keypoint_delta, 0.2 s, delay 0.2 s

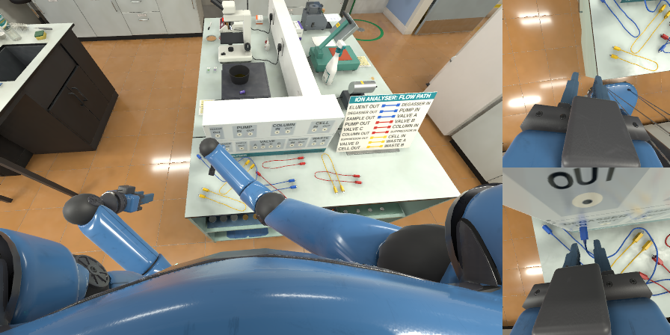R -162 756 510, -5 88 47, 99 -1 12, 28. L -384 643 251, 11 87 48, 98 0 -22, 30. Base. Camera 1670, 0 87 50, 100 0 0

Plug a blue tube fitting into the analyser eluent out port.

R546486477491520434474515477 L501499499499501501499501501 B500500500
